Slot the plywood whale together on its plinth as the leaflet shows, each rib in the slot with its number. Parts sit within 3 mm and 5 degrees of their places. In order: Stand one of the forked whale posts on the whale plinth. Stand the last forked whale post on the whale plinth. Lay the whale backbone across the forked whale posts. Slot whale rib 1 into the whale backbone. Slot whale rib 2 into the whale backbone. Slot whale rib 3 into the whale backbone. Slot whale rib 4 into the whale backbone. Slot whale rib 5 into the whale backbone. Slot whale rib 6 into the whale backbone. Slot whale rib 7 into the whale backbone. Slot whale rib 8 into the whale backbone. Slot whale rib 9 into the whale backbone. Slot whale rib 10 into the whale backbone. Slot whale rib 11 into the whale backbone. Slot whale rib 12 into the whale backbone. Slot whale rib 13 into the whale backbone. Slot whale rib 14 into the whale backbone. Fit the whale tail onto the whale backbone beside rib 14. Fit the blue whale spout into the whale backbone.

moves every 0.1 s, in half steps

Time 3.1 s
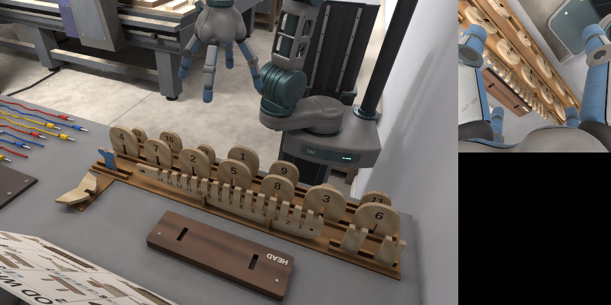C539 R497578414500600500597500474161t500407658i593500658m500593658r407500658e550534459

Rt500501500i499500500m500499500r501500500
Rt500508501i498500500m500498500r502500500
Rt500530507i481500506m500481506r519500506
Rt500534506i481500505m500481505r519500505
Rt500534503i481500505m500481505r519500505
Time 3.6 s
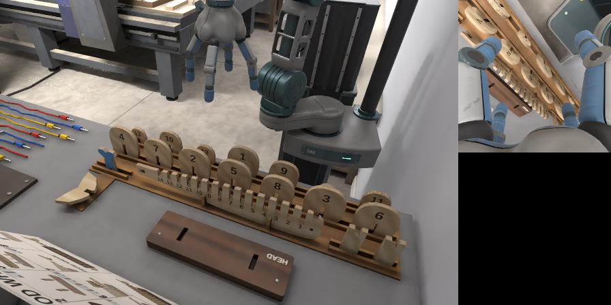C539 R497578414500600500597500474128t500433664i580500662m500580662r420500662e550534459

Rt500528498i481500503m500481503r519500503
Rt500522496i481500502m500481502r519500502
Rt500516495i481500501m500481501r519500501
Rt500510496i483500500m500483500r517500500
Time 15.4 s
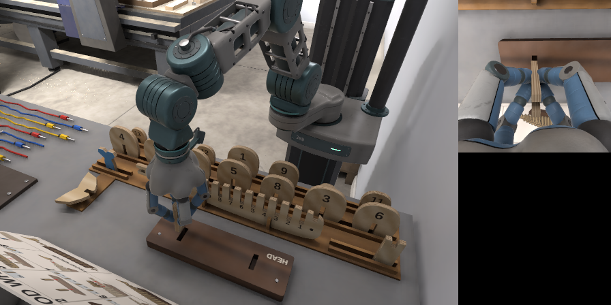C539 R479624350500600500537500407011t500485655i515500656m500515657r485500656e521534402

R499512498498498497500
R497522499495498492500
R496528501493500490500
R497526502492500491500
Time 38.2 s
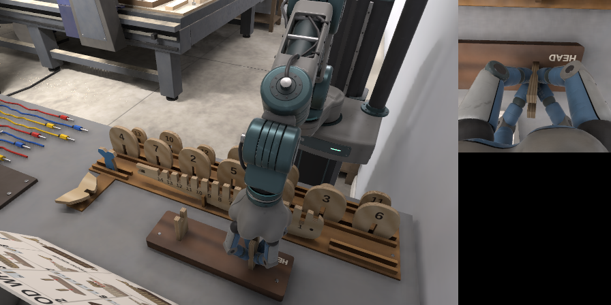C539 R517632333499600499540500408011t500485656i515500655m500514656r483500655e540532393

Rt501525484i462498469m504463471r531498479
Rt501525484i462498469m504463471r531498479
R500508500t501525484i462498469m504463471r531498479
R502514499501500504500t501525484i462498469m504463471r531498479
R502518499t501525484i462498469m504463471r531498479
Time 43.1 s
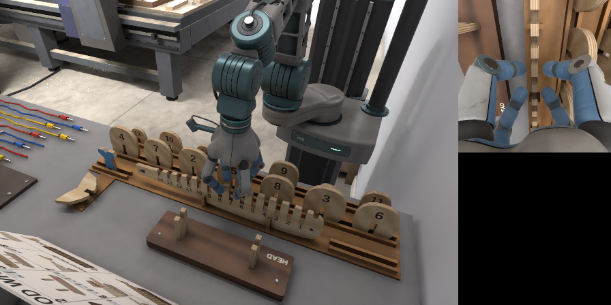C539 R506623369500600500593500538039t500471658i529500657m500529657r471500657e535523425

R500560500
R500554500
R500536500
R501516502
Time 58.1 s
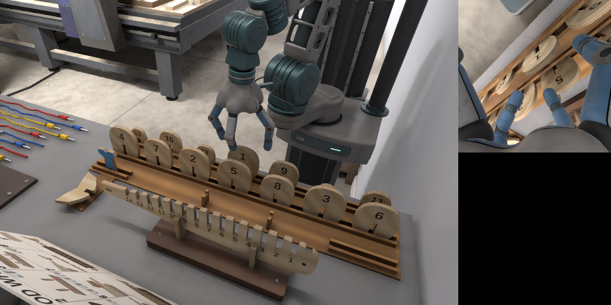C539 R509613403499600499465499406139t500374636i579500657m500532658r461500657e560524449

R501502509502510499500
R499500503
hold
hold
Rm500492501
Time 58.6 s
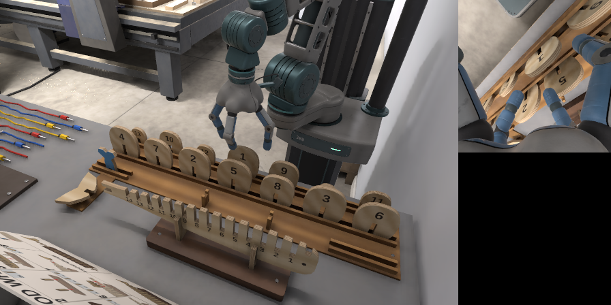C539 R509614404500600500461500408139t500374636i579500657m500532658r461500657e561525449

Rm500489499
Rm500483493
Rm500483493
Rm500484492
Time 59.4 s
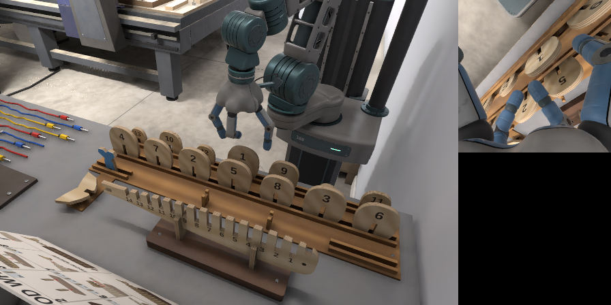C539 R509614404500600500461500408107t500374636i579500657m500500644r461500657e561525449

Rm500488488
Rm500488487
Rm500489487
Rm500490486
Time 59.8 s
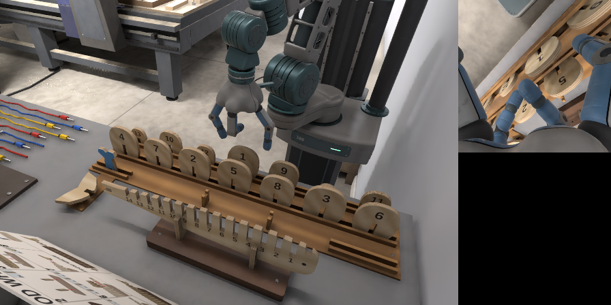C539 R509614404500600500461500408090t500374636i579500657m500483627r461500657e561525449

R500510500m500493488
R500530500m500495490
R497540499m500498492e467492500
R497538499m500499493e438490529
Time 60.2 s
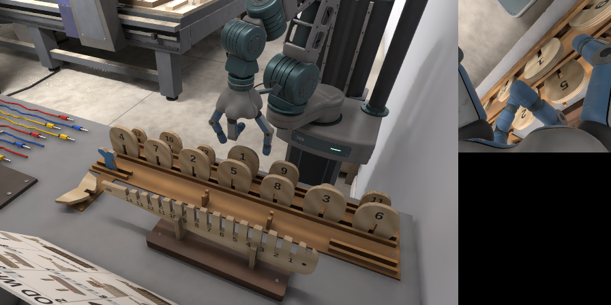C539 R509619404500600500461500408083t500374636i579500657m500476614r461500657e558524448

R499532503m500500493e430490539
R502530503m500500493e445492526
R503532501m500500493e456494510
R502538499m500500493e456494498
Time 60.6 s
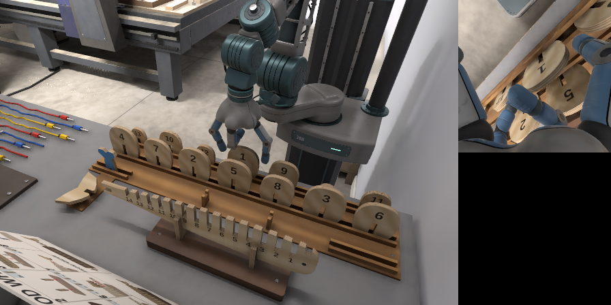C539 R509626404500600500461500408083t500374636i579500657m500476605r461500657e545522453

R500532500m500500494e463496495
R500516500m500501495
hold
hold
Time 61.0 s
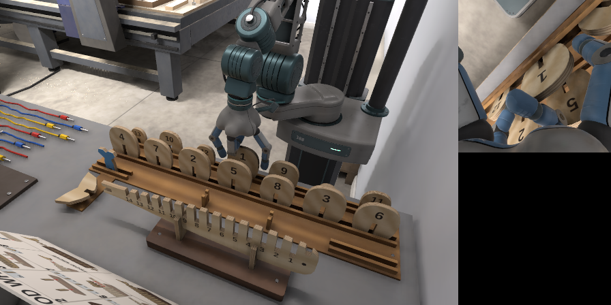C539 R509630404500600500461500408083t500374636i579500657m500476599r461500657e540521453

hold
Ri490500501r509500501
hold
Ri491500500r510500500
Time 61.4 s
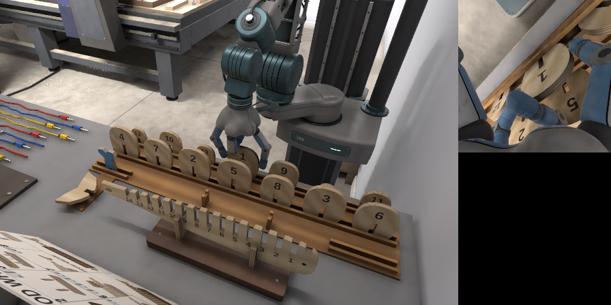C539 R509630404500600500461500408084t500374636i573500658m500477598r467500658e541521453

Ri492500500r509500499
Ri491500500r513500497
Ri489500500r514500496
Ri487500500r516500494
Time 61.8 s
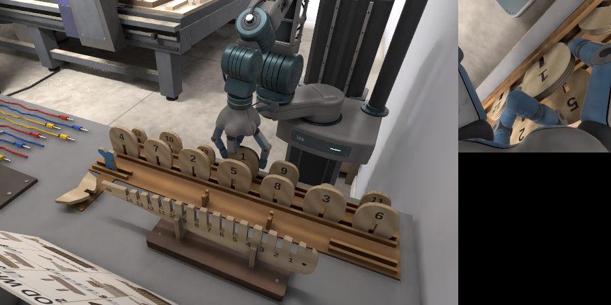C539 R509630404500600500461500408084t500374636i573500657m500477598r470500659e541521453

Ri483500501r517500494
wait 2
R500476500e499500520
R500448500e500500540
R499416503e507504555
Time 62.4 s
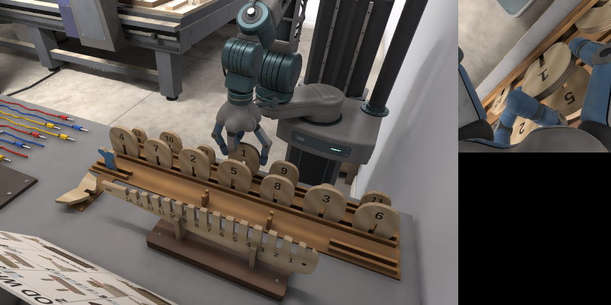C539 R509625404499600500461500408084t500374636i573500657m500477598r470500659e541521457

R502394499e514506551
R505384482502492499500
R511388462502480499500
R521420426502460499500
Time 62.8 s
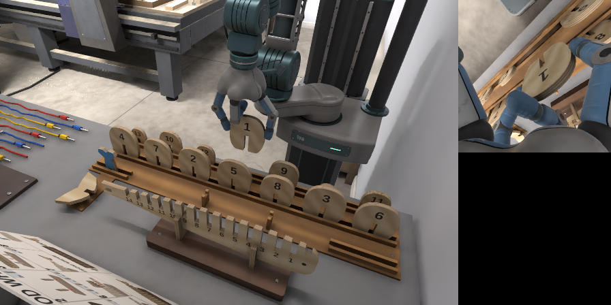C539 R510602401499600500467500406084t500374636i573500657m500477598r470500659e543522464

R529452395500442500500
R534476377500434500500
R537484373500432500500
R536486376500432500500
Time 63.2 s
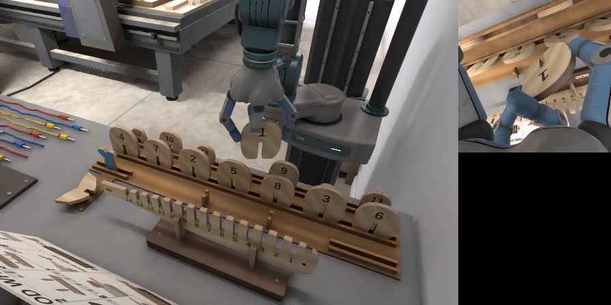C539 R516594378500600500511500401084t500374636i573500657m500477598r470500659e539521445

R535486374499432498500
R535486374499432498500
R535486374498432501500
R537484373498432501500
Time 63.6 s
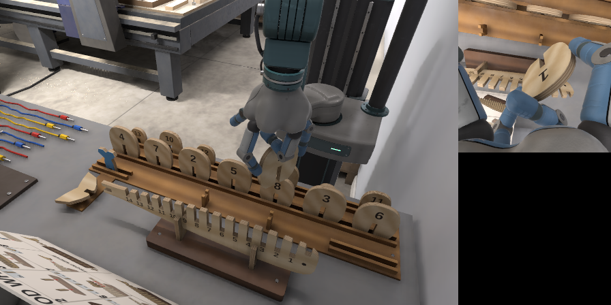C539 R523591351500600501557501418084t500374636i573500657m500477598r470500659e538524421

R536486376497432499500
R535488382497436499500
R529490395497444499500
R520506425498460501500
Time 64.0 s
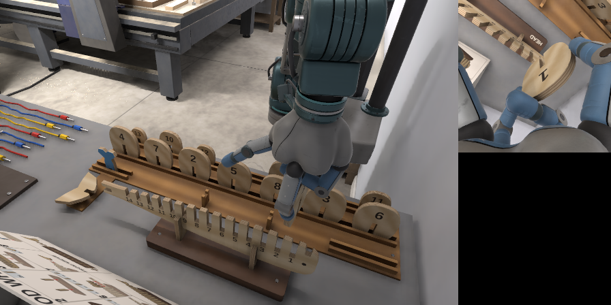C539 R530589327500600501588500452084t500374636i573500657m500477598r470500659e541532397

R510522457497478499500e495530463
R502518484497492499500e488520489
hold
hold
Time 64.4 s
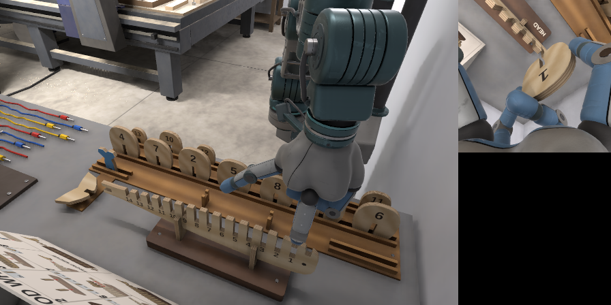C539 R531592321500600501592500461084t500374636i573500657m500477598r470500659e540536392

hold
hold
hold
R499518498497500499500
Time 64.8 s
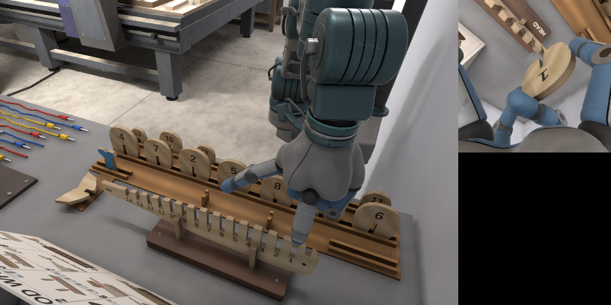C539 R531592321500600500592500461084t500374636i573500657m500477598r470500659e540536392

R497538499
R497550502
R498552501
R500552500
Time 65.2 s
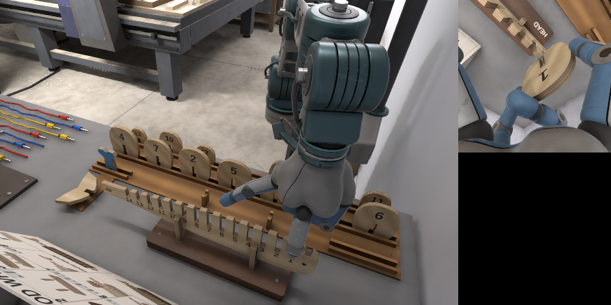C539 R531600321500600499592499461084t500374636i573500657m500477598r470500659e539537393

R500548500
R500538500
R502532499
R500536500
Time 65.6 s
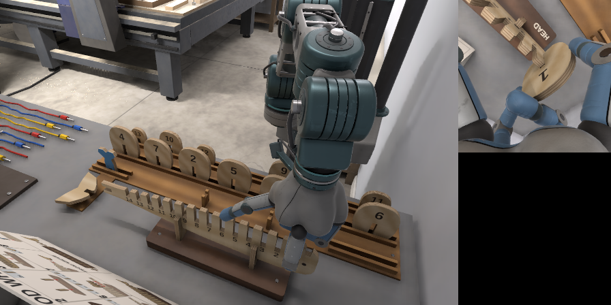C539 R531610321500600499592499461084t500374636i573500657m500477598r470500659e538538393

R498542501
R501544502
R500538500
R500524500
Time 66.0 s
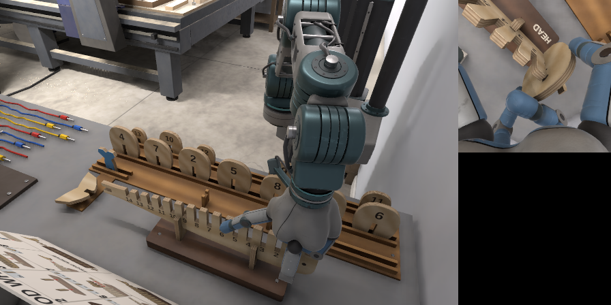C539 R531619321500600499592499461084t500374636i573500657m500477598r470500659e538540392

hold
hold
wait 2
Ri507500500r491500500
Ri508500500r492500499
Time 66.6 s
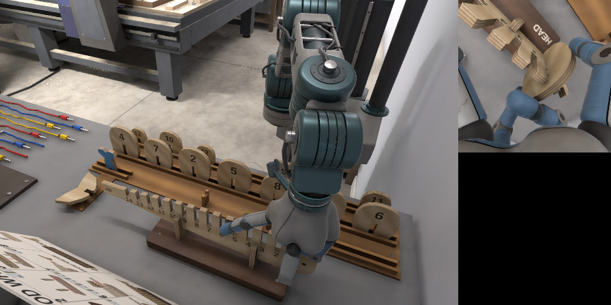C539 R531620321500600499592499461084t500374636i575500657m500477598r470500659e538540392

Ri508500499r493500498
Ri504500500r493500499
Ri499500500r496500500
Rr499500501
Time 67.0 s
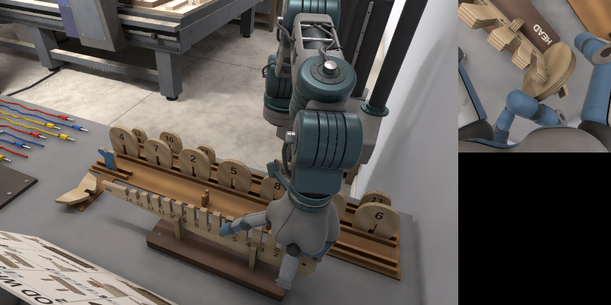C539 R531620321500600499592499461084t500374636i581500657m500477598r460500658e538540392

Rr501500500
Rr501500500
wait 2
R500478500
R498454504500502500500
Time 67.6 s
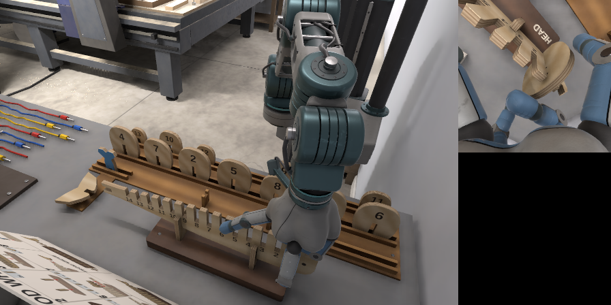C539 R531617321500600499592499461084t500374636i579500657m500477598r461500658e538539392

R489432517500508500500
R474426534500520500500
R454452561500536500500
R439486585500548500500
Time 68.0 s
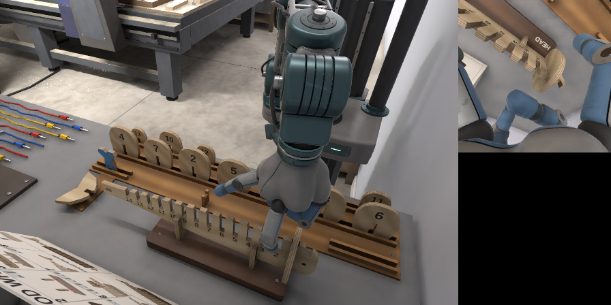C539 R525606331500600499583499444084t500374636i579500657m500477598r461500658e536534400

R430506598502556499500
R429512599502556499500
R429514599502556499500
R429514599502556499500
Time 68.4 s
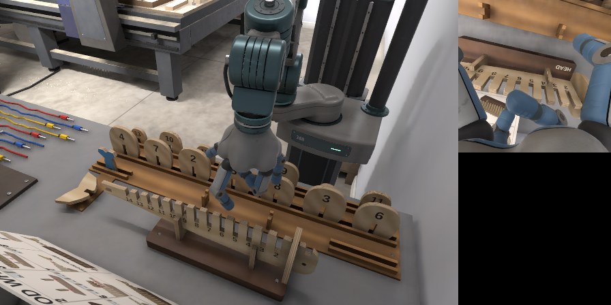C539 R510608352500600499554499416084t500374636i579500657m500477598r461500658e531528418

R429512599502556499500
R430512598502556499500
R430512598502556499500
R430514598502556499500
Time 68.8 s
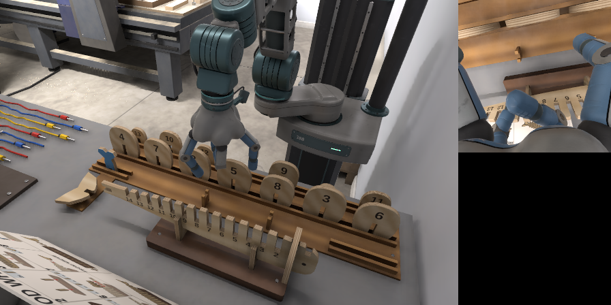C539 R495611373500600499515499401084t500374636i579500657m500477598r461500658e527524433

R430514598503556501500e483498559
R430512598503556501500
R434512593502552499500
R441512582500546500500
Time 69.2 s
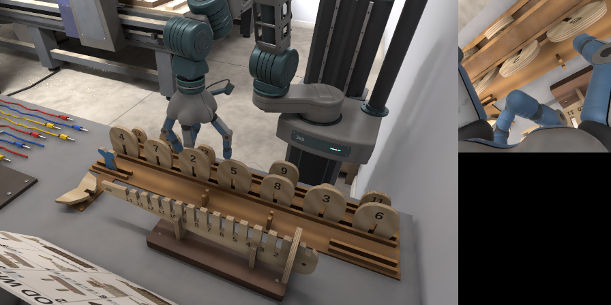C539 R483613391500600500480500402084t500374636i579500657m500477598r461500658e524524445

R454508561501536502500
R469504544501524502500
R485502522500512500500
R494502506
